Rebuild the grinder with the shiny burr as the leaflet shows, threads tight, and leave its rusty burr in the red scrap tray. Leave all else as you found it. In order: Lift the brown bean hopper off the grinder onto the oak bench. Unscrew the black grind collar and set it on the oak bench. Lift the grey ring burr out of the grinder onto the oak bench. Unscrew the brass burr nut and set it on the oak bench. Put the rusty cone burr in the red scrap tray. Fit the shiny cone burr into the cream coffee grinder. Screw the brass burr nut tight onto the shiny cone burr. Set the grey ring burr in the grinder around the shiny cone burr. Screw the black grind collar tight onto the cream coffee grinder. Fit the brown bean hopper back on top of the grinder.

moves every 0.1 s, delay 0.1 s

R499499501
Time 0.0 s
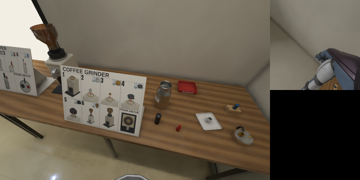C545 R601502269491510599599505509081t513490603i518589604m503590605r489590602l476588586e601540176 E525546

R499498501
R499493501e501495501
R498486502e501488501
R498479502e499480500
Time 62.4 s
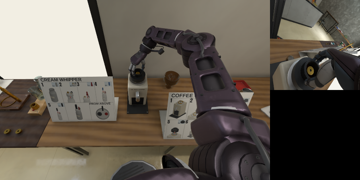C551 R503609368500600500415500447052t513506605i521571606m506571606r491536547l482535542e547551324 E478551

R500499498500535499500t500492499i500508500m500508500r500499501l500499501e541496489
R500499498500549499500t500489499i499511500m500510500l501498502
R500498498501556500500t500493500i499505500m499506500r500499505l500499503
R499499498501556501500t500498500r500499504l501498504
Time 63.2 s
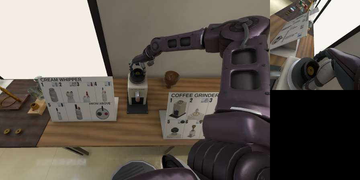C551 R503609368501600500413501549071t513497605i520580606m505581606r491534552l482533548e566536316 E478551

R500499498500528500500l501500501e497490498
R499499498500530500500r500501501e501501500
R498499500500532500500e504511502
R499499501501533501500r500500501e504519504
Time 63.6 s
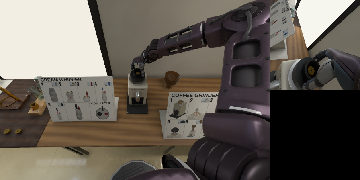C551 R503609367501600499442501582070t513498605i520580606m505581606r491534555l482533550e565532316 E478551

R499499501501539500500e499524507
R500499500501550500500e488524511
R499499499500557500500
R499500499500560500500e455497514
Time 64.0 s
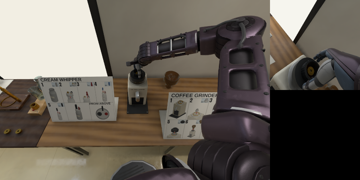C551 R503609368500600500498500600070t513498605i520580606m505581606r491534555l482533550e560540320 E478551

R498501498500561500500e441482511
R499500498500561499500e433474505
R500499499500561499500e431478500
R501498499500560499500e431485496
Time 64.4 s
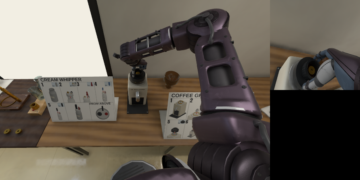C551 R503610367500600499565501576070t513498605i520580606m505581606r491534555l482533550e543535322 E478551

R500498499501545500500e449493495
R499497500501523500500
hold
R501499499500501500500
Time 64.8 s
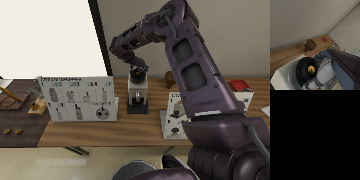C551 R504609368500600500597500525070t513498605i520580606m505581606r491534555l482533550e523531321 E478551

hold
hold
Rt500504500i500497500m500496500
hold
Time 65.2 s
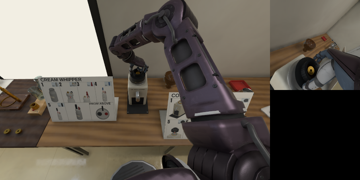C551 R504609368500600500597500524070t513498605i520580606m505581606r491534555l482533550e523531321 E478551

Rt500504500i500497500m500496500
Rt500504500i500497500m500496500
Rt500504500i500497500m500495500
Rt500504500i500497500m500495500
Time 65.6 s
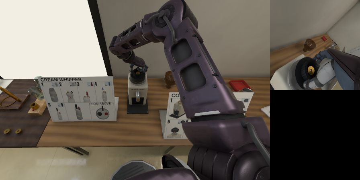C551 R504609368500600500597500525060t513503605i520576606m505575606r491534555l482533550e523531321 E478551

Rt500504500i500497500m500495500
Rt500504500i500497500m500500499
Rt500499500i500497500
Ri500496500
Rt500507500i499498500m500495500
Rt501521498i499492500m500489499r500500498l500500498
Rt502533493i498485498m500484497
Rt502533492i499484498m500484496r500500497l501500498
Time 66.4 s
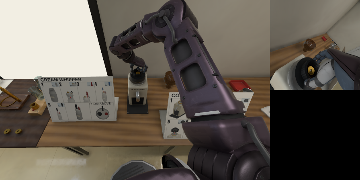C551 R504609368500600500597500525052t513508605i520572606m505572605r491534554l482533549e523531321 E478551

R499499499500495500500t502533492i499482498m500482496l501501498
R499498499500477499500t502533492m500481496r500500498
R499498499500458499500r500500498l500500498
R500498498500446500500r500500498l500500498e541487498
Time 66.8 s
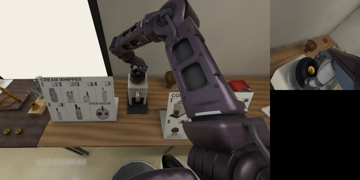C551 R504609368500600500590500543050t513509605i520571606m505572605r492534552l482533547e527528320 E478551

R499499498500444500500e558503501
R499499498500444501500m500482496r500500498l500500498e569519501
R498498499500444501500e570531498
R498498499500444500500e568537492
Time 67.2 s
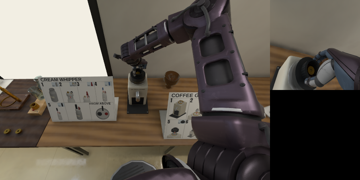C551 R503609367500600499535501593050t513509605i521571606m505572605r492533549l482533545e552533320 E478551

R499498499501444500500r500501499l500501499e558535488
R499498499501446500500
R499498499500448500500
R499498499500453500500
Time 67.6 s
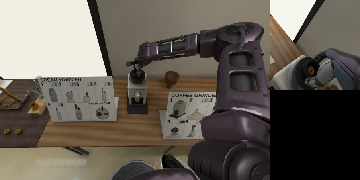C551 R503609367501600499462501592050t513508605i520571606m505571605r492534548l482534543e569542316 E478551

R499498499501457500500r500501499l500501499
R499498499501459500500e506516499
R499498500500458500500
R499498500500457500500
